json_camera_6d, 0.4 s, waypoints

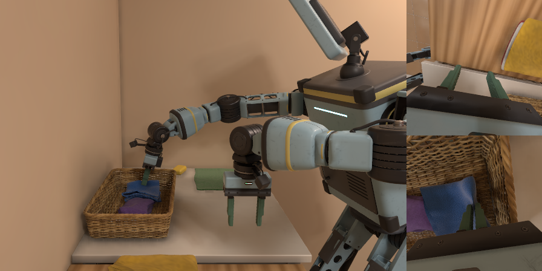R -234 183 1323, -29 94 19, -6 -22 97, 7. L 104 212 832, -2 97 22, -100 -1 -5, 59. Base. Camera 1337, 3 -97 -22
{"right": {"position": [-0.234, 0.183, 1.323], "rotation": [-0.954, -0.273, -0.120, -0.059, -0.221, 0.973], "gripper": 0.007}, "left": {"position": [0.104, 0.212, 0.832], "rotation": [0.043, 0.222, -0.974, -0.999, -0.012, -0.047], "gripper": 0.059}, "base": [0.000, 0.000, 0.000]}

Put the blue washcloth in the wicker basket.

{"right": {"position": [-0.235, 0.187, 1.343], "rotation": [-0.954, -0.274, -0.120, -0.059, -0.221, 0.973], "gripper": 0.032}, "left": {"position": [0.104, 0.212, 0.832], "rotation": [0.043, 0.222, -0.974, -0.999, -0.012, -0.047], "gripper": 0.059}, "base": [0.000, 0.000, 0.000]}
